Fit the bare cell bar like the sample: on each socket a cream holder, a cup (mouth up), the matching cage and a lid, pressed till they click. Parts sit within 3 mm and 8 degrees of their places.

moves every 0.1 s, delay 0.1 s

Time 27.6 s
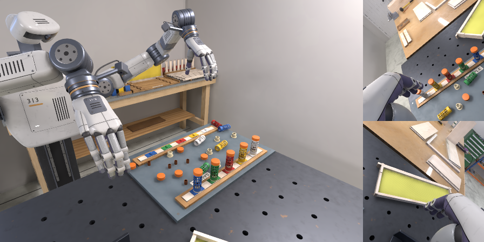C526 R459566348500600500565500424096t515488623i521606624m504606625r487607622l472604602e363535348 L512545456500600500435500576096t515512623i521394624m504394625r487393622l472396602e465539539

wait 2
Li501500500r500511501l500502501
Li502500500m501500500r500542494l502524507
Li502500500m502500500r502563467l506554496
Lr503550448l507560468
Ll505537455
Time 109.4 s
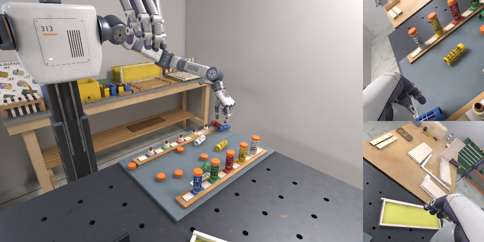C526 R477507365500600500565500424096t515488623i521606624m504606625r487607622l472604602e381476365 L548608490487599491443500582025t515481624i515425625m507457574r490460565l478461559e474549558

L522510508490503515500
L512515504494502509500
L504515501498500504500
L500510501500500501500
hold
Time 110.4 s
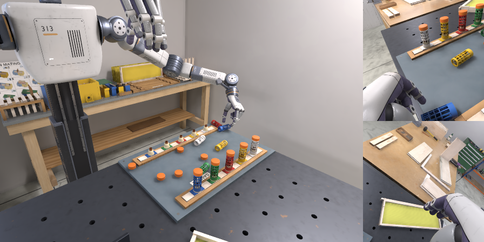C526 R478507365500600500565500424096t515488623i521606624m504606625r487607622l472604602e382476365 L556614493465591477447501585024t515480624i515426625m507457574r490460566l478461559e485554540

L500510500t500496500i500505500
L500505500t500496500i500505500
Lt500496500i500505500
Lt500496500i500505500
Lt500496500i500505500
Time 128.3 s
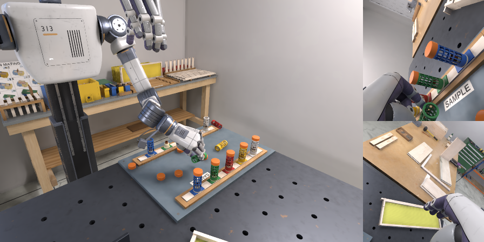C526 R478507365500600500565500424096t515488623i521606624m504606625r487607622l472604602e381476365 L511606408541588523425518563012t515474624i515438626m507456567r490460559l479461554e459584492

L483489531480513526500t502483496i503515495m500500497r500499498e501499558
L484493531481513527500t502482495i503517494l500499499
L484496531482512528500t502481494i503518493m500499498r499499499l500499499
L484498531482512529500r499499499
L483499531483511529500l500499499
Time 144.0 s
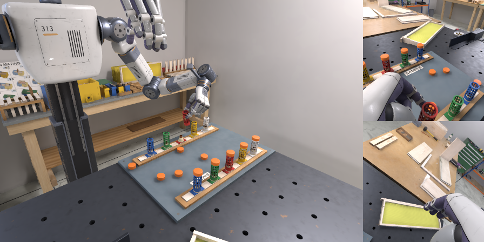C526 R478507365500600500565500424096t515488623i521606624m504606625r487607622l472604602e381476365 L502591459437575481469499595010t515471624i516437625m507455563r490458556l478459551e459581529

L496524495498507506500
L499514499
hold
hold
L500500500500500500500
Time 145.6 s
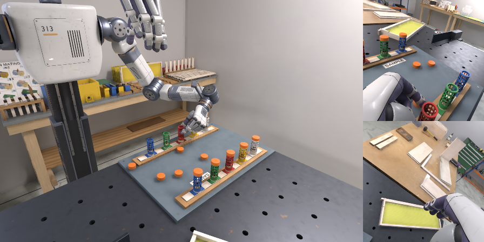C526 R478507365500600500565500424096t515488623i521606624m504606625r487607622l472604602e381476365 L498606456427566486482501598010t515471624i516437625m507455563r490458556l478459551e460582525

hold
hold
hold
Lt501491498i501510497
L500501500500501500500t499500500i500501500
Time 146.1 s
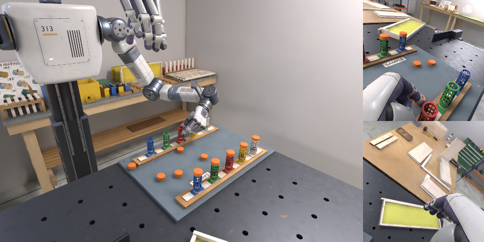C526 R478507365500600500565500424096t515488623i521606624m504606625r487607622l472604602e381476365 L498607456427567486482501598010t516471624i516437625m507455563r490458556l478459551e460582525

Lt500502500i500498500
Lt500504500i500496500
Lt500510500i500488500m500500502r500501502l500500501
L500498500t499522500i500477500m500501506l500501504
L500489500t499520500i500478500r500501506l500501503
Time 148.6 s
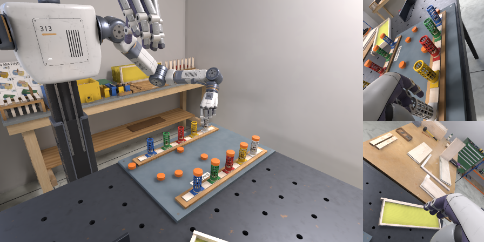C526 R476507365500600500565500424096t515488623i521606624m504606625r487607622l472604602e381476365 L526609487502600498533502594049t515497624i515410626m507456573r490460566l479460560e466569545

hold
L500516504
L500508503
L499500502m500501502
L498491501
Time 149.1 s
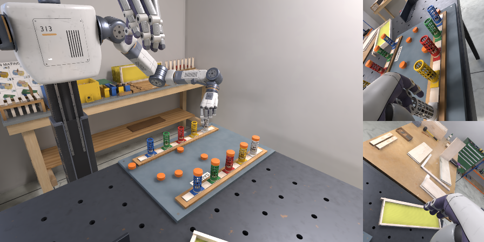C526 R477507365500600500565500424096t515488623i521606624m504606625r487607622l472604602e381476365 L526609487501600497533502595048t515497624i515410626m506457574r490460566l479460560e466569545

L496479498
L491470493
L478474482m500499499
L468484473
L467501472
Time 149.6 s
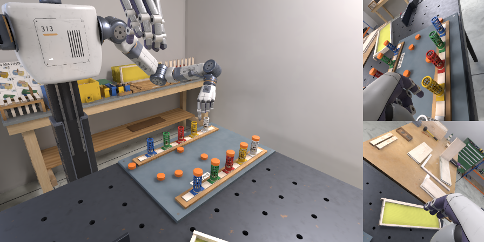C526 R477507365500600500565500424096t515488623i521606624m504606625r487607622l472604602e382476365 L520599482500600500533500595048t515497624i515410626m506457575r490460566l479460560e466567547

L473514477e484515493
L483522486
L494522494
L499517499
L500512501
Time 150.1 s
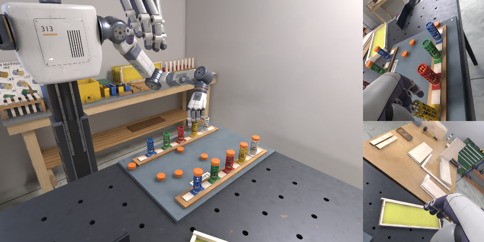C526 R478507365500600500565500424096t515488623i521606624m504606625r487607622l472604602e382476365 L511606474500600500533500595049t515497624i515410626m506456574r490460566l479460560e460573544

L500511501
L501513501
L501516502
L501520504
L501521505m500501501
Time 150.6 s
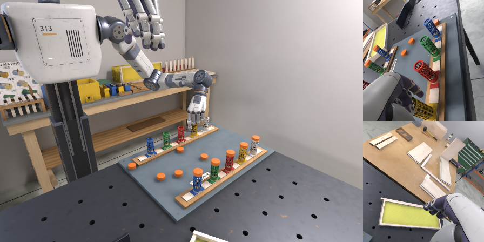C526 R476507365500600500565500424096t515488623i521606624m504606625r487607622l472604602e381476365 L511609473501600498533502594049t515497624i515410626m506456573r490460566l479460560e459574544

hold
L501515504
L501508503
L501500502m500502502
L500493501
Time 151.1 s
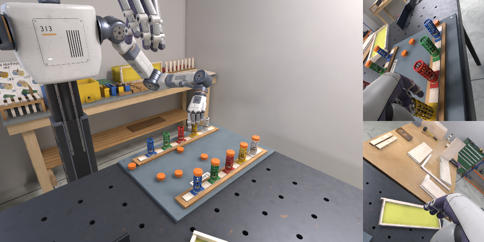C526 R477507365500600500565500424096t515488623i521606624m504606625r487607622l472604602e381476365 L511609474501600497533502594049t515497624i515410626m506456574r490460566l479460560e458574544

L500492500
hold
L499498500m500499499
hold
hold
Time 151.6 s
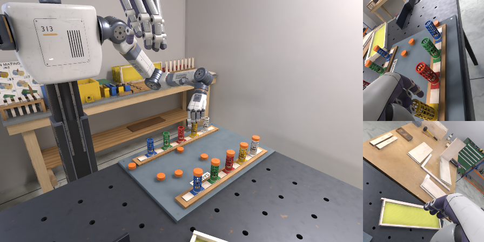C526 R477507365500600500565500424096t515488623i521606624m504606625r487607622l472604602e382476365 L511607474500600500533500595048t515497624i515410626m506457574r490460566l479460560e460573544

R501501500 L497487497
L492475493
L479474483
L468485473
L466501472e489512490
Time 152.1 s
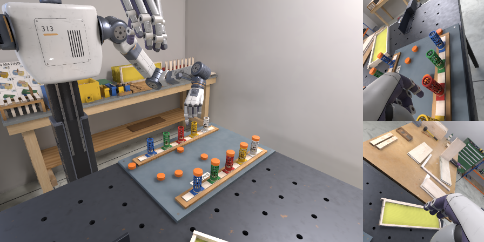C526 R478507365500600500565500424096t515488623i521606624m504606625r487607622l472604602e382476365 L505599469500600500533500595048t515497624i515410626m506457574r490460566l479460560e461572545

L473513476
L484521486
L494522495
L499517500
L500512500
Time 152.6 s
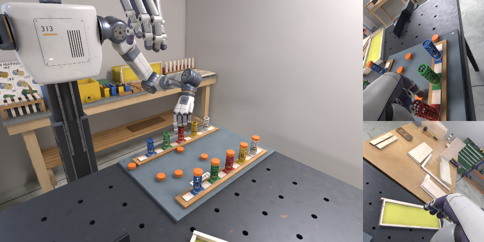C526 R478507365500600500565500424096t515488623i521606624m504606625r487607622l472604602e382476365 L496606461500600500533500595048t515497624i515410626m506457574r490460566l479460560e456577541

L500511500
L500513501
L501515503
L501519504
L502520505m500500501
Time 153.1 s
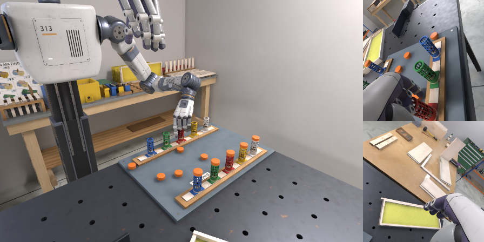C526 R477507365500600500565500424096t515488623i521606624m504606625r487607622l472604602e381476365 L496609460501600498533502595049t515497624i515410626m506456573r490460566l479460560e454578541

hold
L501513504m500501502
L500506503m500501502
L500499501m500501502
L499490500
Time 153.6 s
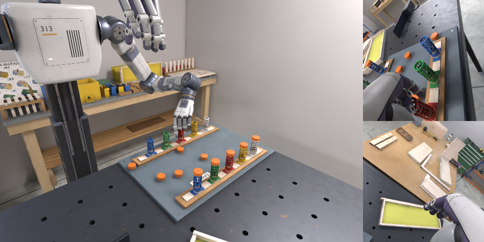C526 R477507365500600500565500424096t515488623i521606624m504606625r487607622l472604602e381476365 L496609461501600498533502595048t515497624i515410626m506456574r490460566l479460560e453578542

L496478497e507498497
L491470493e508499495
L479474482m500500499e504503490
L469485473
L466500471
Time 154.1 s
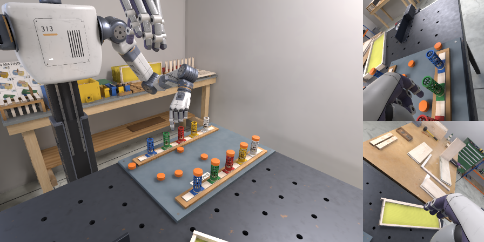C526 R477507365500600500565500424096t515488623i521606624m504606625r487607622l472604602e382476365 L490598456500600500533500595048t515497624i515410626m506457575r490460566l479460560e457578540

L473513477
L483522487
L493523495
L499518500
L501511500
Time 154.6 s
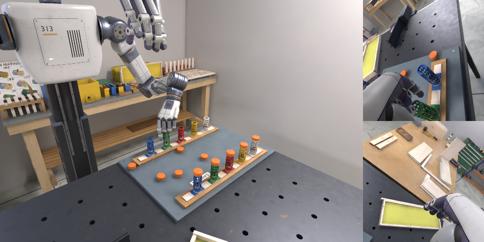C526 R478507365500600500565500424096t515488623i521606624m504606625r487607622l472604602e382476365 L481606448500600500533500595048t515497624i515410626m506457574r490460566l479460560e452581536

L501510501
L500512501
L500514502e492503501
L501518504
L502519505m500500501
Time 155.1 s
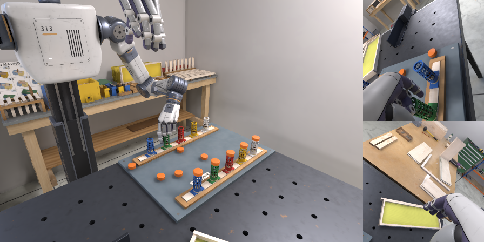C526 R477507365500600500565500424096t515488623i521606624m504606625r487607622l472604602e381476365 L481609447501600498533502595048t515497624i515410626m506456573r490460566l479460560e450582536

hold
L501513504
L500506502m500501502
L500498501
L499489500
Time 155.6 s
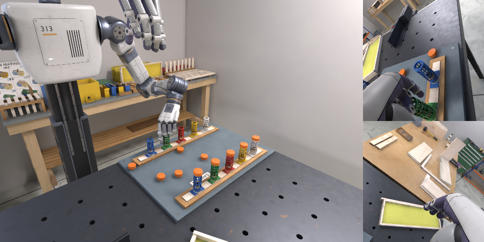C526 R477507365500600500565500424096t515488623i521606624m504606625r487607622l472604602e381476365 L481609448501600498533502595049t515497624i515410626m506456574r490460566l479460560e449582536

L496478497
L491470493
L479474483e505504483
L469484473m500500499e498510476
L466501471
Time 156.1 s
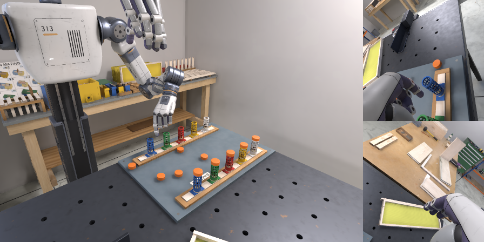C526 R478507365500600500565500424096t515488623i521606624m504606625r487607622l472604602e382476365 L475598443500600500533500595048t515497624i515410626m506457575r490460566l479460560e454582533

L472514476
L483522486
L494522495
L499517500
L500511501
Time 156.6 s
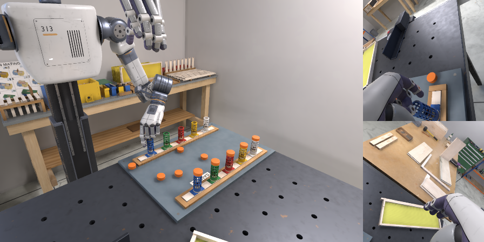C526 R477507365500600500565500424096t515488623i521606624m504606625r487607622l472604602e382476365 L466606435500600501533499595048t515497624i515410626m506457574r490460566l479460560e449586526

L501510501
L501513501
L501514502
L501517504e492502504
L502518504m500500501
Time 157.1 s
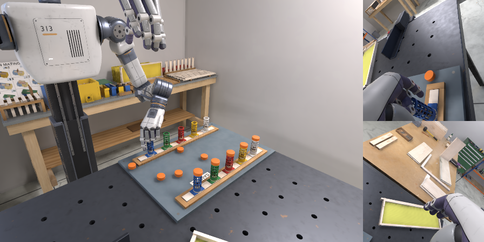C526 R477507365500600500565500424096t515488623i521606624m504606625r487607622l472604602e381476365 L466609434501600498533502594048t515497624i515410626m506456573r490460566l479460560e447586528

hold
L502512503m500500502
L501506502
L501498501
L500490500
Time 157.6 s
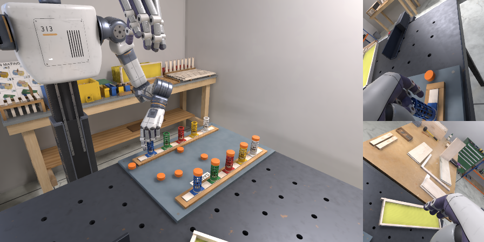C526 R477507365500600500565500424096t515488623i521606624m504606625r487607622l472604602e381476365 L466609435501600498533502594049t515497624i515410626m506456574r490460566l479460560e446586528

L500481499m500500501
L499476499
L499479500m500500499
L500484501
L501491501
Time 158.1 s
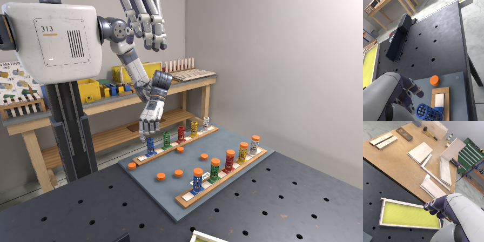C526 R477507365500600500565500424096t515488623i521606624m504606625r487607622l472604602e382476365 L465600435500600500533500595048t515497624i515410626m506456575r490460566l479460560e451586525

hold
hold
hold
L503501489t500494500i500504500e501503488
L508503476t500488500i500510500e505504475
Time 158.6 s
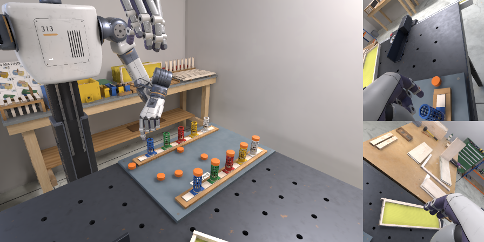C526 R478507365500600500565500424096t515488623i521606624m504606625r487607622l472604602e382476365 L466598435500600500533500595048t515496624i515410626m506456574r490460566l479460560e452585525

L514508459t500489500e510503461
L519514447t500496500i500509500e513501453
L521516440t500498500i500504500e513498447
L521517440499501500500t500498500i500504500e512495448
L518518448t500497500e508493455
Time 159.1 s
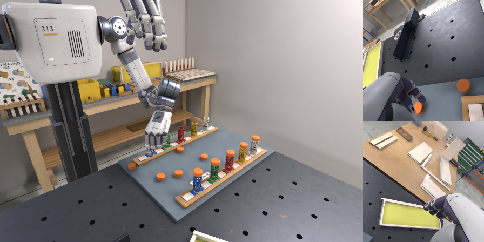C526 R478507365500600500565500424096t515488623i521606624m504606625r487607622l472604602e382476365 L474604411500600501533499594031t515486625i515422626m506456574r490460566l479460560e457586505

L515520459i500504499
L509522475i500500499
L504522490
L500515499
L500506501
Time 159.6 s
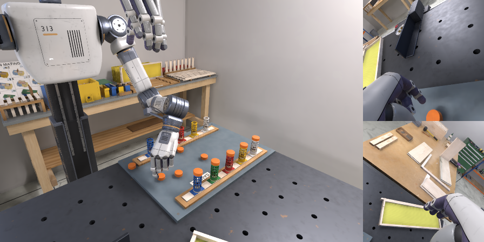C526 R478507365500600500565500424096t515488623i521606624m504606625r487607622l472604602e382476365 L480615396499600500534500594028t515483625i515424625m506456574r490460566l479460560e459584490

hold
hold
L500506500t500495500i500504501
L501511501501500499500
L500511501t500495500i500505500
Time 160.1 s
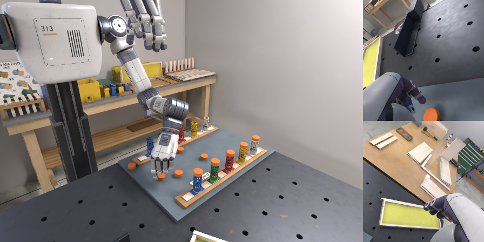C526 R478507365500600500565500424096t515488623i521606624m504606625r487607622l472604602e381476365 L480617396500600500533500594025t515481625i515425626m506456574r490460566l479460560e459584490

L500507500t500495500i500506500
L500504500t500496500i500506500
Lt500496500i500506500
L500500500t500495500i500507500
Lt500495500i500506500
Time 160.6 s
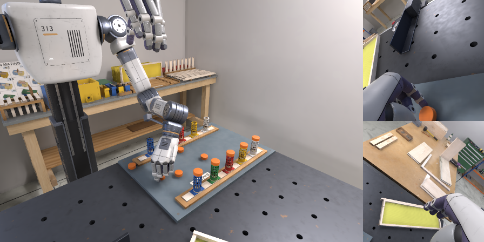C526 R478507365500600500565500424096t515488623i521606624m504606625r487607622l472604602e381476365 L480619397501600501533499594015t515475625i515433626m506457574r490460566l479460560e458584491

Lt500492498i501509497
L500498500t502475491i504525490m500500497r500500498l500500498
L500490500t504461482i507537480r500500497
L500478502500501500500t505457479i508540478m500500497l500500497
L497465508500503500500t505457479i508541477m500500497r500500497
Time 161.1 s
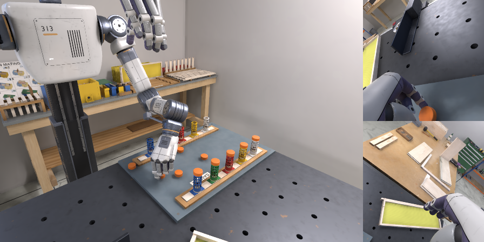C526 R478507365500600500565500424096t515488623i521606624m504606625r487607622l472604602e381476365 L480617397501600500533499594011t515472624i515436625m506456571r490460563l479460558e459584491

L493459518500505500500i508541477m500500497r500500497l501500498
L488462532500506500500m500500497r500500497l501499498e504501519
L484471544500507500500i508542476m500500497r500500497l500499498
L481482549500507501500
L481489549500507501500t506459479m500500497r500499497l500500498
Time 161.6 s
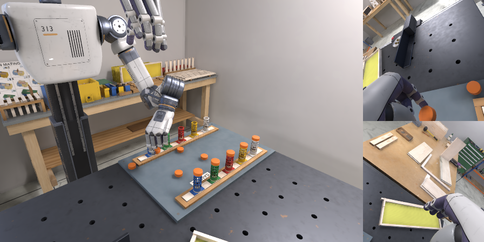C526 R478507365500600500565500424096t515488623i521606624m504606625r487607622l472604602e381476365 L474599411501600500542500591010t515471624i516435625m507456567r491460559l479460554e461584498

L483494544501506501500
L486497537501504500500m500500497l500499498
L491502524e492501522
L495506514501501501500t506460480m500499499r499499499l500499499e492502513
L498505506
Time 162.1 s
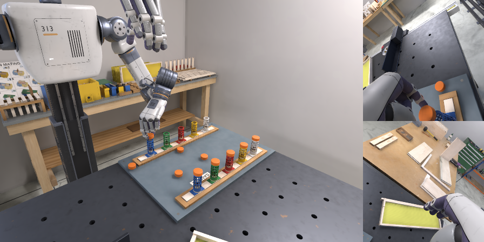C526 R478507365500600500565500424096t515488623i521606624m504606625r487607622l472604602e381476365 L467597429501600500549500587010t515470624i515435625m507456563r491459557l478459552e458585516

hold
L500500500t505460480r500498499l500500499
hold
hold
L500501500498500499500
L500502500497500499500
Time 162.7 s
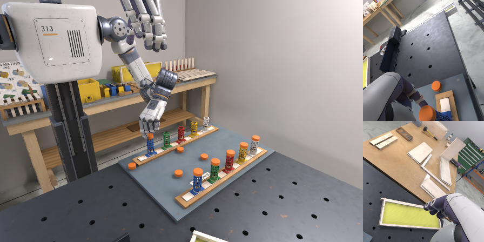C526 R478507365500600500565500424096t515488623i521606624m504606625r487607622l472604602e381476365 L467598430500600500549500587010t515470624i515435625m507455563r490457555l478458551e457585518

L500504501
L500506501
L500507500
L500506499
L500506500
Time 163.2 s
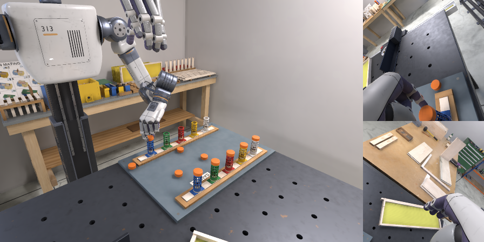C526 R478507365500600500565500424096t515488623i521606624m504606625r487607622l472604602e382476365 L467600430501600498549501587010t515470624i515435625m507455563r490457555l478458551e456585520

L501508501
L501511501
L501514501
L502515501
hold
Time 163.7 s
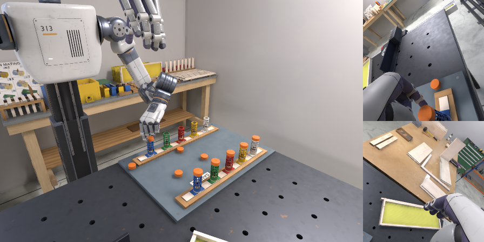C526 R477507365500600500565500424096t515488623i521606624m504606625r487607622l472604602e381476365 L467601430502600497549502587010t515470624i515434625m507455563r490457555l478458551e455585520

L501509500
L500505500
L500503499
L500501499
L499501499
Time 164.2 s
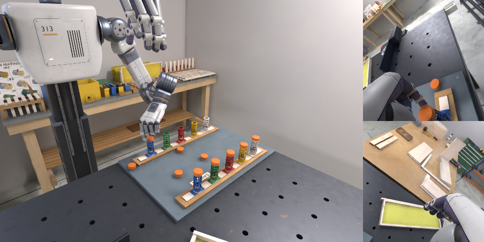C526 R478507365500600500565500424096t515488623i521606624m504606625r487607622l472604602e381476365 L467601430501600497549502587010t515470623i515434625m507455563r490457555l478458551e456585520

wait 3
L500501500t504469487i506534485
L500500500500499500500t501489497i502513497
Lt500501500i500499500
Lt500503500i500497500
Lt500504500i500495500
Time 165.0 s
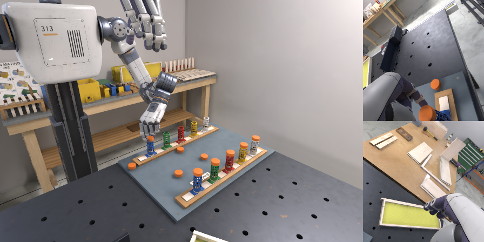C526 R478507365500600500565500424096t515488623i521606624m504606625r487607622l472604602e381476365 L467601430501600498548501588012t515472624i515433626m507455563r490457555l478458551e456585520

L500499499t500512500i500489500m500501505r500502504l500502504
L502493497i500491500m500502507l500501503
L506487493500498499500t500507500i500497500m500501507r500502507l501502505
L519491481500494500500t500501500m500500506r500500504l501501503e508500477
L531499467500490500500r500500502e509500466
